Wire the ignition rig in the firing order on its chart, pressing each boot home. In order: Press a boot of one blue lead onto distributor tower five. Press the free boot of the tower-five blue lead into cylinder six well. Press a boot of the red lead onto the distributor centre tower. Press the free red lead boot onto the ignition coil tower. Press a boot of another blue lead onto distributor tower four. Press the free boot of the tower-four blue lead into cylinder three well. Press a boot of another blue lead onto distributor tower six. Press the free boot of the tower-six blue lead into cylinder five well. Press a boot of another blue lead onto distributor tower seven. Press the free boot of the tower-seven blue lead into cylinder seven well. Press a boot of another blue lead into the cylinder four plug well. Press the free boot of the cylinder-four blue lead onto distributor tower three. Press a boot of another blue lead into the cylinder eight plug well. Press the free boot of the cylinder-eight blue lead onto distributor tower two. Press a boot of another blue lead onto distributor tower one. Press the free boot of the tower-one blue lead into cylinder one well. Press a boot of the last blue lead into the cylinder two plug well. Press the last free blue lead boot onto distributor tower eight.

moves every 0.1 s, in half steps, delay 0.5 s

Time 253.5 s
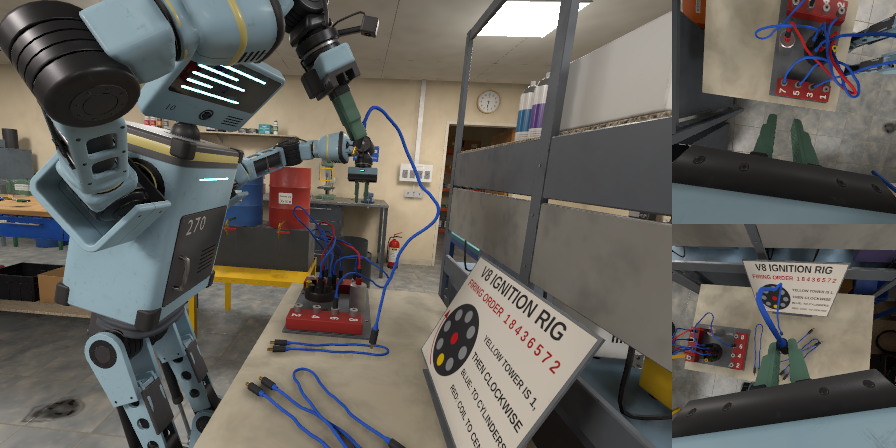C509 R506483391548587513526500403013e424472346 L525525561496597474401500516021e452480593

R485576514501504496500
R482584517500506494500
R480588518501506496500e481534476
R483588519503506495500e482530480
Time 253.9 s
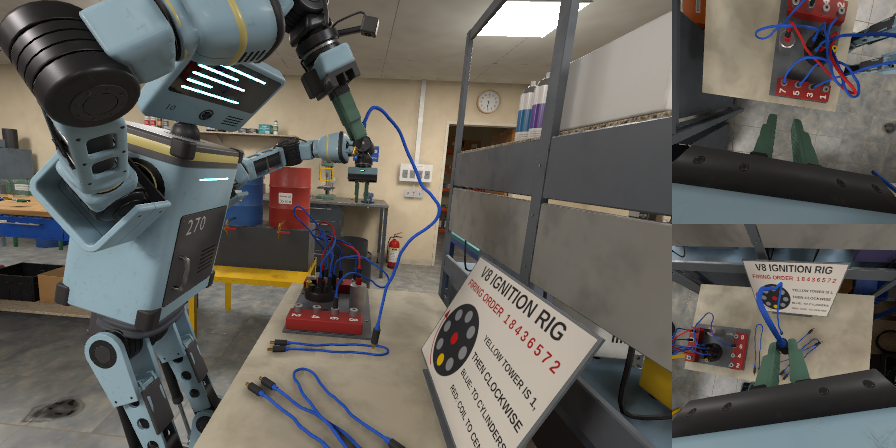C509 R506485392549587513525500403013e424473345 L525525561496597474401500516021e452480593

R483588519502506493500e487530483
R481588522500506494500e490528486
R483584528501506496500
R485582537501506496500
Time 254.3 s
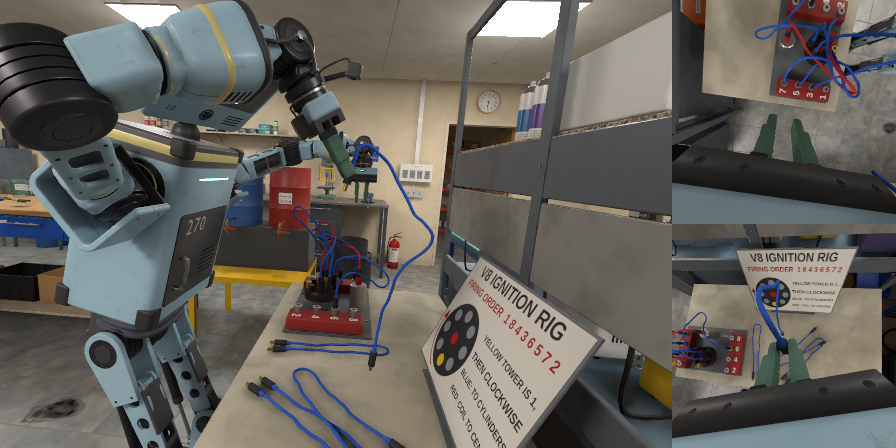C509 R503501395552585511522500402013e421479340 L525525560496597474401500516021e452480593

R487576549501506496500
R488570561501506496500
R492560569501506496500
R494554574500508494500
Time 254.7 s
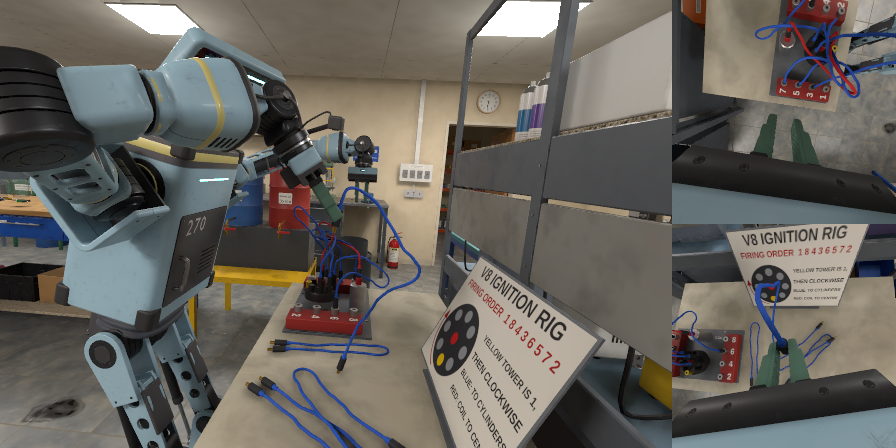C509 R498520400556583509517500401013e418486337 L525525560496597474401500516021e452480593

R492552577500510492500e579496555
R492552577500512492500e584500564
R494550576502510493500e583508575
R494552576502510493500e581512581
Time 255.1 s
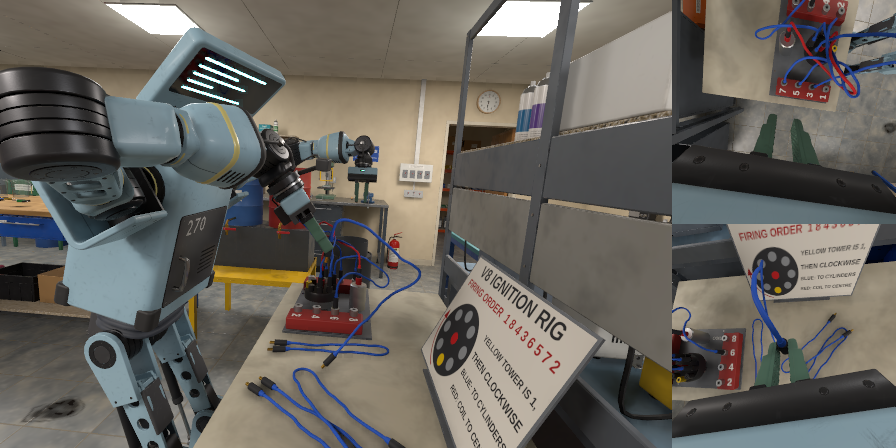C509 R495537411559581507512500401013e424489338 L525525560496597474401500516021e452480593

R493550579500510494500
R491546581500508494500
R492544583500506494500
R492540585500504494500e555530601
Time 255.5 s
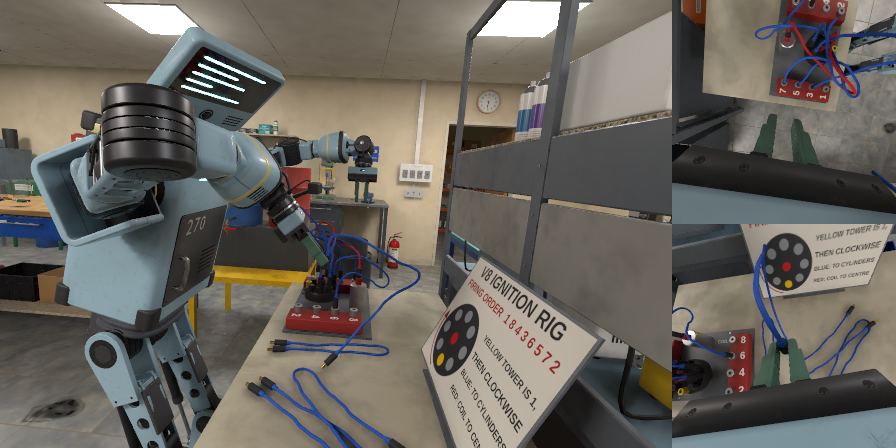C509 R493548428563577503505500400013e442489350 L525525561496597474401500516021e452480593

R492536585500506494500e545530604
R492536583500506494500e535534604
R492538583500506494500e526538603
R492544577500506494500e518542595
